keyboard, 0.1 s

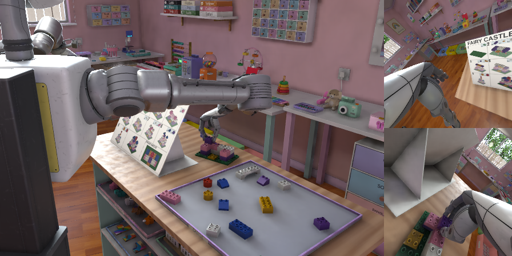R 74 566 1363, 0 100 0, -78 0 62, 25, tips 15 28 134, 26 69 135, 7 70 135, -11 47 60. L -463 319 1332, 0 100 0, -10 0 -99, 104, tips 9 10 133, 25 -112 135, 6 -113 135, -11 -113 131. Base. Camera 634, 0 36 93, 100 0 0

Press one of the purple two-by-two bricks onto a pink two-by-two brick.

R> f4 x15
